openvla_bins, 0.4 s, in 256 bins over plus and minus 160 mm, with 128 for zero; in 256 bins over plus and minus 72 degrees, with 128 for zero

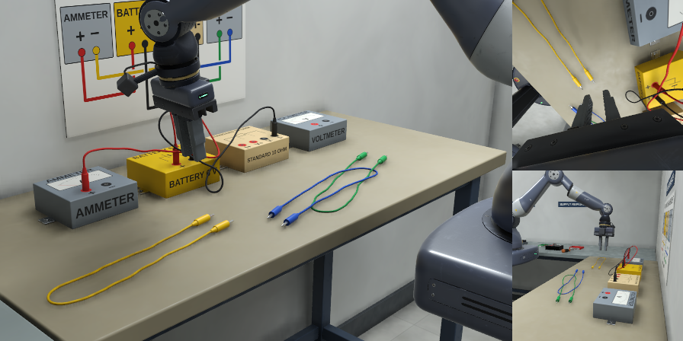R -103 -33 1147, 13 89 44, -65 -26 71, 22. Camera 472, 1 -94 -33

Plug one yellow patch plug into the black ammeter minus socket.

124 166 114 144 116 108 51
